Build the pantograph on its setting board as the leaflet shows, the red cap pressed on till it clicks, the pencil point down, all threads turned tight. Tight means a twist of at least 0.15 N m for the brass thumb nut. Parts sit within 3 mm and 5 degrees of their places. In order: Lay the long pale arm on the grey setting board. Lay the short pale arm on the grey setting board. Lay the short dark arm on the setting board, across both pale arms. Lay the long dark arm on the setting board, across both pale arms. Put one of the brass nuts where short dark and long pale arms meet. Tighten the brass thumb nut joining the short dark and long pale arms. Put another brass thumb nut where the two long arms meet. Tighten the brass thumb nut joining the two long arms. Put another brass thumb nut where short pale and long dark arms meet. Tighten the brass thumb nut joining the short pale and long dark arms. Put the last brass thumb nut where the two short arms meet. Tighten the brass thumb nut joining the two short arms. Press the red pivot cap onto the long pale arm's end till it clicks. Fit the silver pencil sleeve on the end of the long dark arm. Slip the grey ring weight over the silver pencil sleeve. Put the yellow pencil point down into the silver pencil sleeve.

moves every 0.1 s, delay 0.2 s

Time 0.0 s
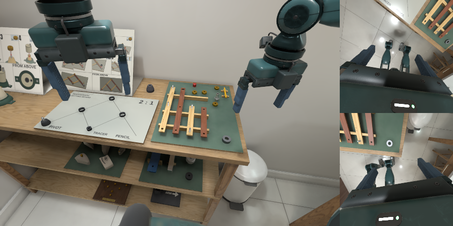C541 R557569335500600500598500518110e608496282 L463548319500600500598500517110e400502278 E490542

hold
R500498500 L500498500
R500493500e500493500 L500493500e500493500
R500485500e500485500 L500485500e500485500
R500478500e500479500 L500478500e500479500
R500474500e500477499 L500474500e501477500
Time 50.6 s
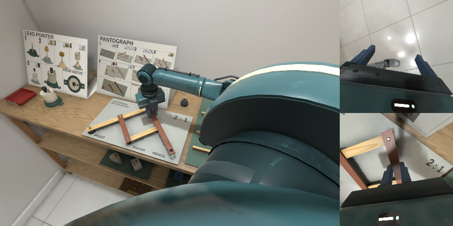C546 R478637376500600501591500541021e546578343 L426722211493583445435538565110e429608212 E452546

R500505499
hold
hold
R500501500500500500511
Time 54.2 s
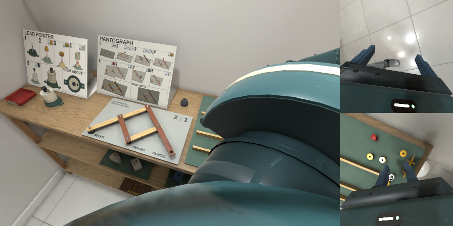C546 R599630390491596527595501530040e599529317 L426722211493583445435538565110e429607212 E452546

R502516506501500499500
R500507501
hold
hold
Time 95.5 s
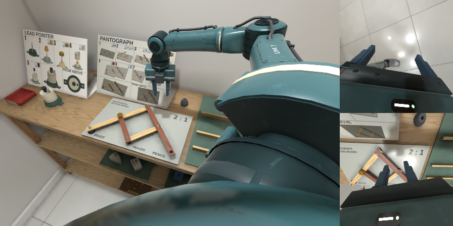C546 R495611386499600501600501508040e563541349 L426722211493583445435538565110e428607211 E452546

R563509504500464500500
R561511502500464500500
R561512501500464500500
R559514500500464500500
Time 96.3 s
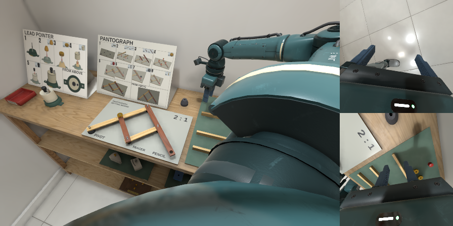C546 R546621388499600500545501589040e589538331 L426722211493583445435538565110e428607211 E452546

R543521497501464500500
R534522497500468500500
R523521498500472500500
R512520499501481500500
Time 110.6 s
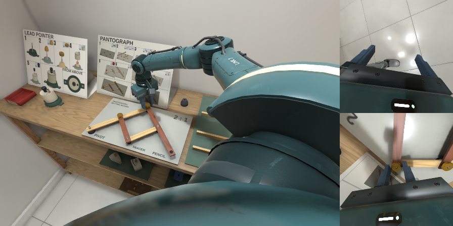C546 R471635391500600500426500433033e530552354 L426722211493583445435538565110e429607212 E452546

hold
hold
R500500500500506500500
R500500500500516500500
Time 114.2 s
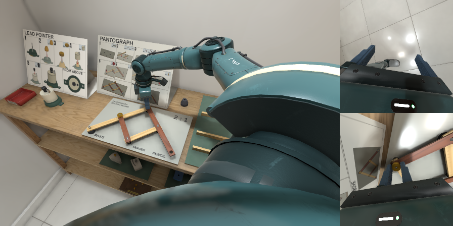C546 R471635391500600500516500401024e530553354 L426722211493583445435538565110e429607212 E452546

R500500500500500500510
hold
hold
hold
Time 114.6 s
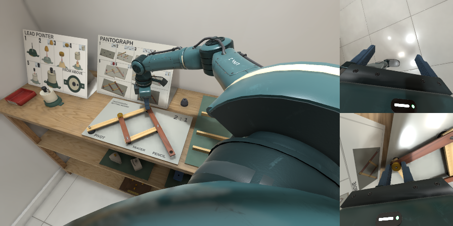C546 R471635391500600500515500401034e530553354 L426722211493583445435538565110e429607212 E452546

R500500500500498500500e498496501
R500500500500489500500
R499500500500478500500
R500500499500466500500
R500500500500458500500
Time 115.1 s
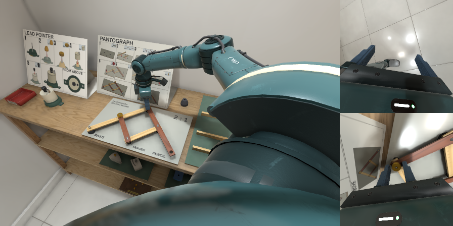C546 R471635391500600500526500403034e530552354 L426722211493583445435538565110e429607212 E452546

R501500500500451500500
R501500500500447500500e501499500
R500500500500446500500
R500500500500445500500
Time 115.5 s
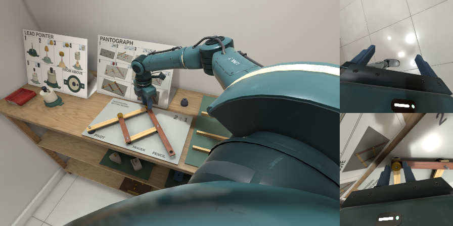C546 R471635391500600500577500436034e531552354 L426722211493583445435538565110e429607212 E452546

R501501500500446500500e499499501
R500500500500446500500
R500499500500446500500
R500500500500445500500
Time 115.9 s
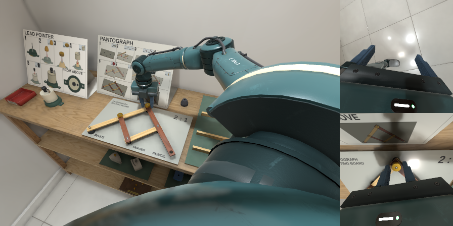C546 R471635391500600500600500509034e531552354 L426722211493583445435538565110e428607212 E452546

R501500500500445500500
R500500500500446500500e499498500
R500500500500446500500
R500500501500445500500
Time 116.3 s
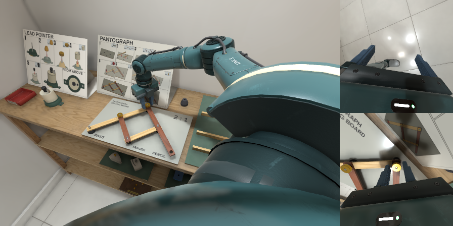C546 R471635391500600500564500576034e531552354 L426722211493583445435538565110e429607212 E452546

R501501500500446500500
R500500501500445500500e499499500
R500500500501446500500
R499499501501446500500
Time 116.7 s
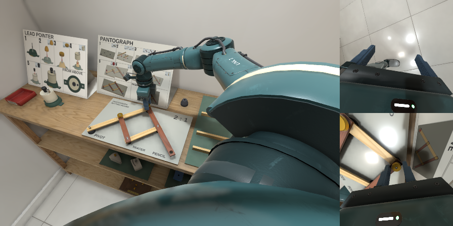C546 R471636391500600500492500600034e531553354 L426722211493583445435538565110e429607212 E452546

R500500500500446500500
R500500500500445500500e498499501
R500500500500445500500
R499500500500446500500
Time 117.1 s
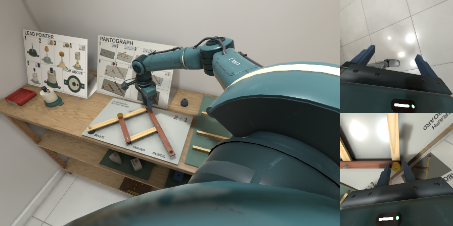C546 R471636391500600500424500565034e531553354 L426722211493583445435538565110e429607212 E452546

R500500500500446500500
R499500500500447500500e499498500
R500500500500450500500
R499500500500456500500
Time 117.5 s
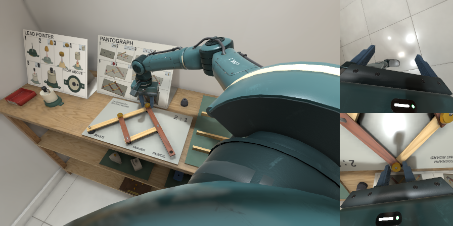C546 R471635391500600500400500503034e531553354 L426722211493583445435538565110e429607212 E452546

R500500500500465500500
R500500500500474500500
R500500500500485500500
hold
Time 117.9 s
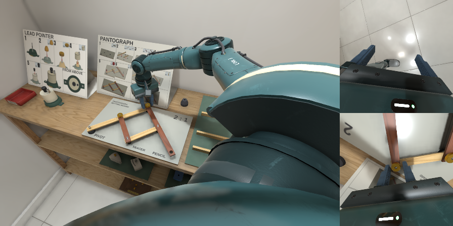C546 R470635391500600500420500440034e530553354 L426722211493583445435538565110e429607212 E452546

hold
R500500500500500500466
hold
hold
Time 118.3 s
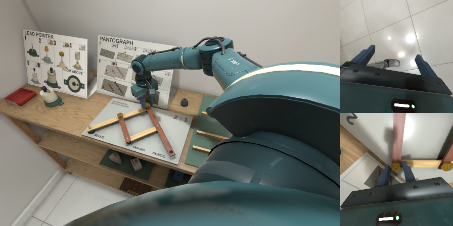C546 R471635391500600500425500433034e530553354 L426722211493583445435538565110e429607212 E452546

hold
R500500500500502500500
R500500500500511500500
R500500500500522500500
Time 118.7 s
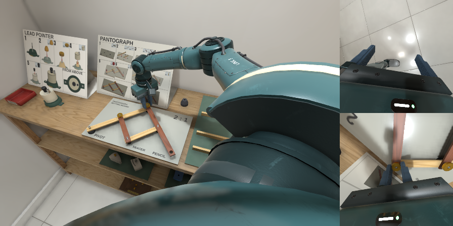C546 R471635391500600500426500433024e530553354 L426722211493583445435538565110e429607212 E452546

R500500500500534500500e500497500
R500500500500543500500
R500500500500549500500
R500500500500553500500
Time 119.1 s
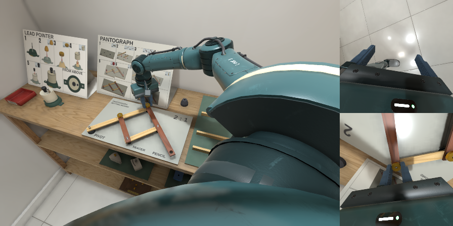C546 R471635391500600500407500464024e530552354 L426722211493583445435538565110e429607212 E452546

R500500500500554500500e500498500
R500500500500554500500
R500500500500554500500
R500500499500554500500
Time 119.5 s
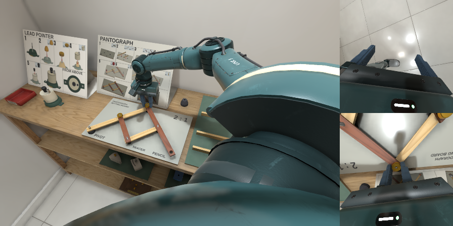C546 R471636391500600500408500538024e530552354 L426722211493583445435538565110e429607212 E452546

R500500499500555500500e501498500
R500500499500554500500
R500500500500554500500
R500500500500555500500
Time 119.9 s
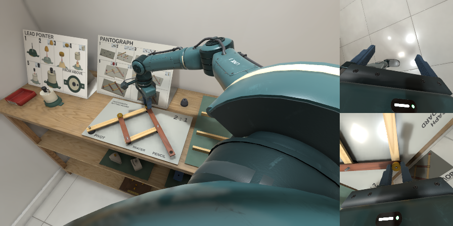C546 R471636391500600500460500592024e531552354 L426722211493583445434538565110e429608212 E452546

R500500500500555500500e501499500
R500500499500555500500
R500500499500555500500
R500500500500555500500e500499500
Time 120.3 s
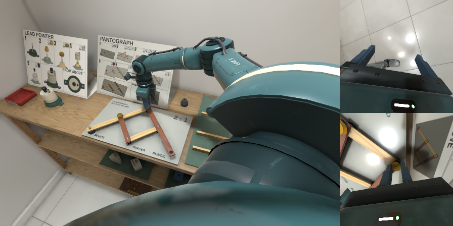C546 R471636391500600500536500593024e531552354 L426722211493583445435538565110e429607212 E452546

R499500500500554500500
R499500500500555500500
R500501500500554500500
R500500500500554500500e500498500
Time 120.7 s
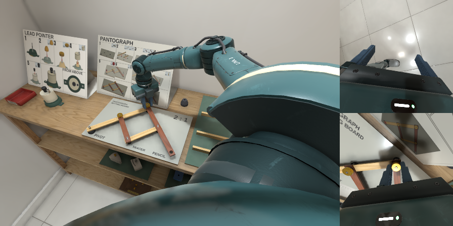C546 R471636391500600500592500540024e531553354 L426722211493583445435538565110e429607212 E452546

R500500500500555500500
R500500500500555500500
R500500500500555500500e500499500
R500500500500553500500
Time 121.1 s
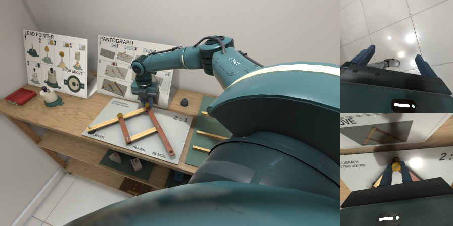C546 R471636391500600500593500464024e531552354 L426722211493583445435538565110e429607212 E452546

R500500500500548500500
R500500500500543500500
R500500500500535500500
R500500500500527500500e497498501
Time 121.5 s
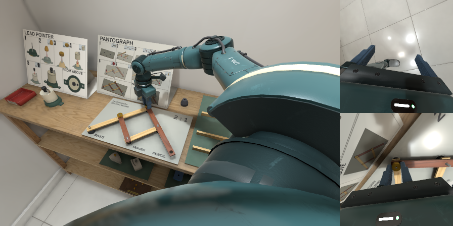C546 R471636391500600500546500411024e531552354 L426722211493583445435538565110e429607212 E452546

R500500500500515500500
hold
hold
hold
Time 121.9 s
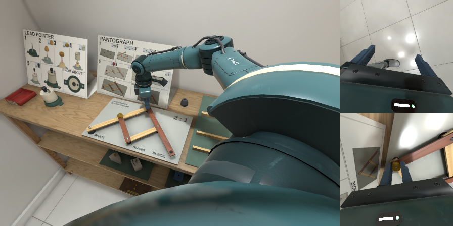C546 R471636391500600500515500401024e530552354 L426722211493583445434538565110e429608212 E452546

R500500500500500500510
R500500500500500500509
hold
hold
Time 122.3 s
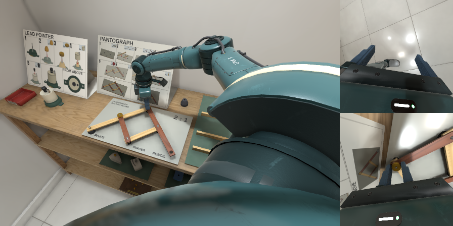C546 R471636391500600500515500401033e530552354 L426722211493583445435538565110e429608212 E452546

R500500500500494500500
R500500500500484500500
R500500500500472500500
R500500500500461500500
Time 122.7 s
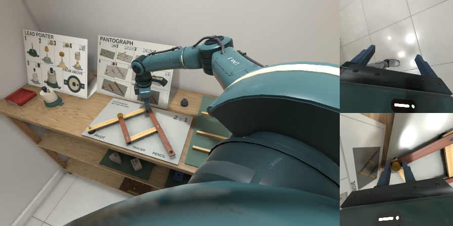C546 R471636391500600500521500402033e530552354 L426722211493583445435538565110e429607212 E452546

R500500500500453500500
R500500500500449500500e501498500
R500500500500447500500
R500500500500446500500
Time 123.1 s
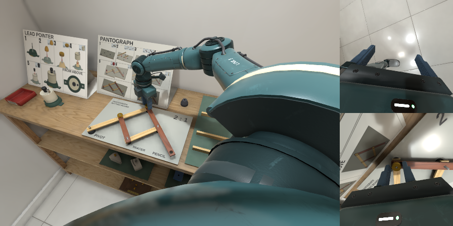C546 R471636391500600500577500437033e530552354 L426722211493583445435538565110e429607212 E452546

R501500500500446500500
R501500500500446500500e499498501
R500500500500445500500
R500500500500445500500
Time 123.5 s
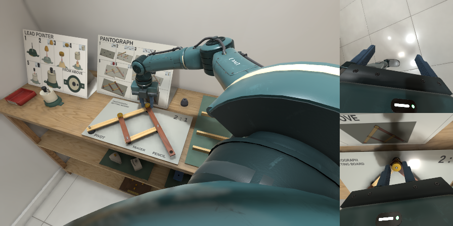C546 R471636391500600500600500509033e531552354 L426722211493583445435538565110e429607212 E452546

R501500500500445500500
R501500500500446500500
R500500500500445500500e497498501
R499500500500445500500
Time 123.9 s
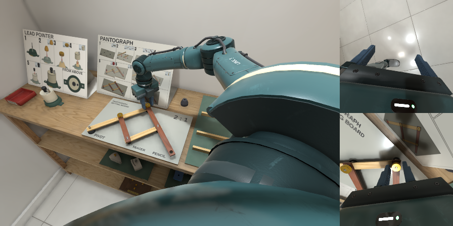C546 R471635391499600500565500576033e531553354 L426722211493583445435538565110e428607212 E452546

R499499501500446500500
R501501500500445500500
R500500501501445500500
R500500501501445500500e498498501
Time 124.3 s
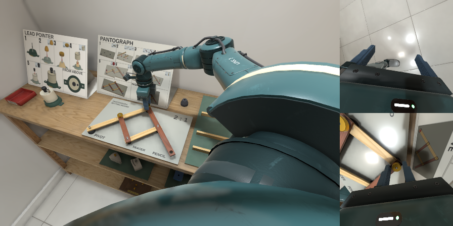C546 R471636391500600500502501600033e531552354 L426722211493583445435538565110e429607212 E452546

R500500500500445500500
R500500500500445500500
R500500500500445500500
R499500500500446500500
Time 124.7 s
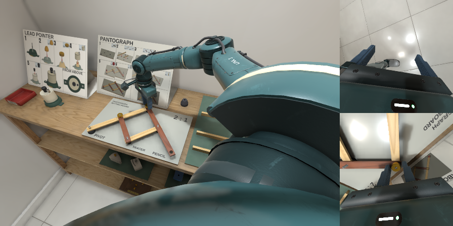C546 R471636391500600500424500565033e531553354 L426722211493583445435538565110e429607212 E452546

R499500500500445500500e499498500
R500500500500445500500
R500499500500448500500
R500500500500454500500
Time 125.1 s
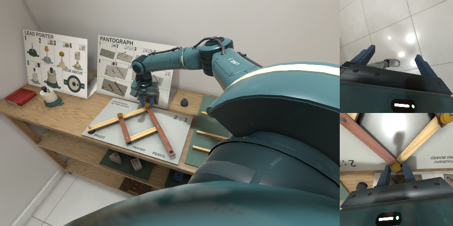C546 R471635391500600500400500493033e530552354 L426722211493583445435538565110e429607212 E452546

R500500500500461500500
R500500500500469500500e500498500
R499500500500480500500
R499500500500491500500
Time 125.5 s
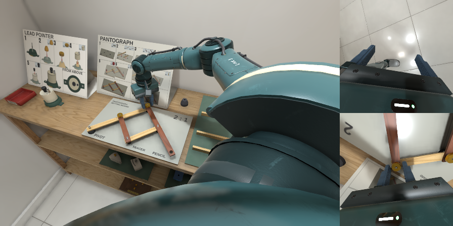C546 R471636391500600500420500440033e530553354 L426722211493583445435538565110e429607212 E452546

hold
hold
R500500500500500500467
hold
hold
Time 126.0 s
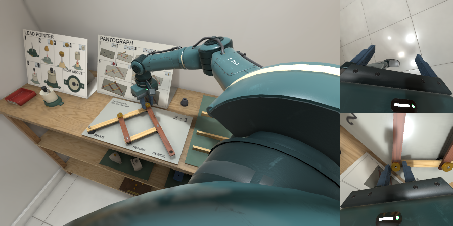C546 R471636391500600500426500433033e530553354 L426722211493583445435538565110e429607212 E452546

R500500500
R500500500500505501500
R500500500500515501500
R500500500500528500500
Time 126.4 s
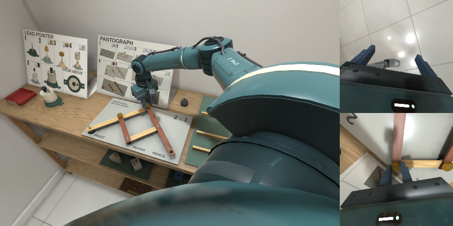C546 R471636391501600500426500433024e530553354 L426722211493583445435538565110e429607212 E452546

R500500500500540500500
R500500500500548500500e498498501
R500500500500551500500
R500500500500554500500
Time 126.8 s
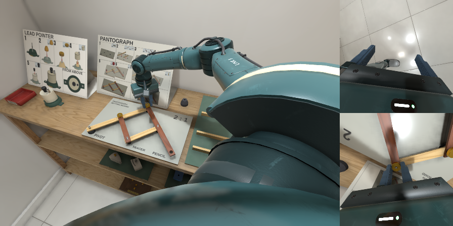C546 R471636391500600500404500472024e530553354 L426722211493583445435538565110e429607212 E452546

R500500500500554500500
R500500500500554500500e501498500
R500500500500555500500
R500500499500554500500
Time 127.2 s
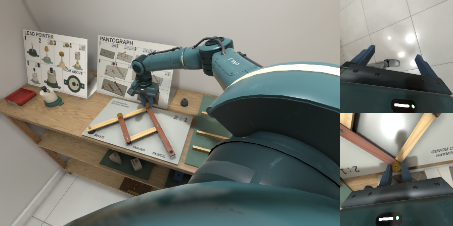C546 R471636391500600500411500546024e530553354 L426722211493583445435538565110e429607212 E452546

R500500499500554500500
R500500499500555500500e500498500
R500500500500555500500
R500500500500554500500
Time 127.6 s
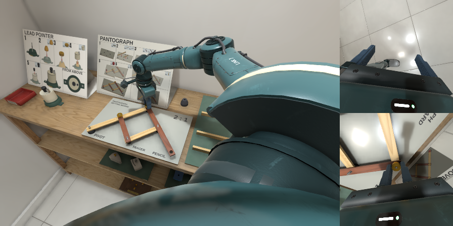C546 R471635391500600500470500595024e531552354 L426722211493583445435538565110e429607212 E452546

R500500499500554500500
R500500499500554500500
R500500500500555500500e498498501
R499500500500554500500
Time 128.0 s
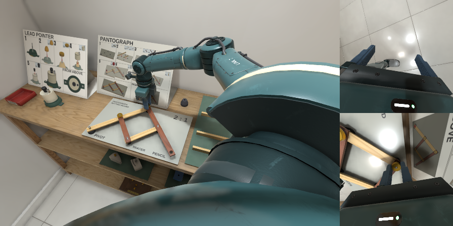C546 R471636391500600500545500589024e531553354 L426722211493583445435538565110e429608212 E452546

R499500500500555500500
R500500500500555500500
R500500500500555500500e500499500
R499500500500553500500
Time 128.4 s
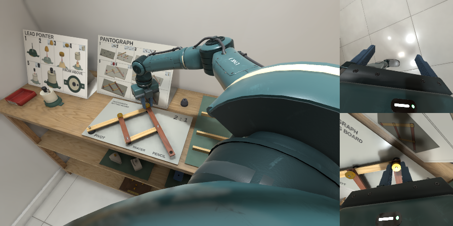C546 R471636391500600500595500533024e531553354 L426722211493583445434538565110e429608212 E452546

R499500500500548500500
R499500500500542500500
R499500500500532501500
R500500500500521501500e500497501
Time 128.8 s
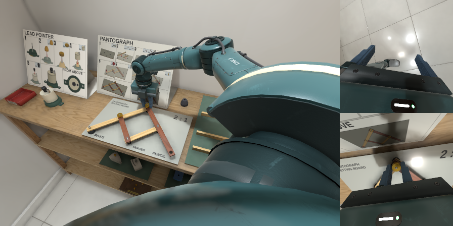C546 R471636391500600500593500463024e530553354 L426722211493583445435538565110e429607212 E452546

R500500500500511500500
hold
R500500500500501500500
hold
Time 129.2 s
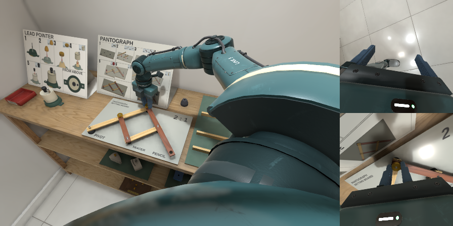C546 R471636391500600500581500441024e530552354 L426722211493583445435538565110e429607212 E452546

R500500501500505500500
R500500501500512500500
R499500500500522500500
R499500500500532500500
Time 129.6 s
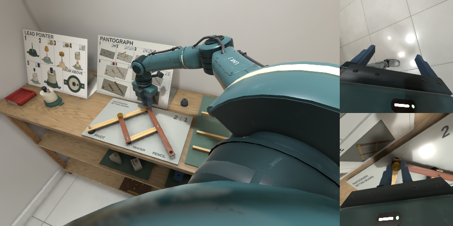C546 R471636391500600500577500436024e530552354 L426722211493583445435538565110e429607212 E452546

R500500500500537500500
R500500500500537500500
R500500501500532500500
R500500501500525500500
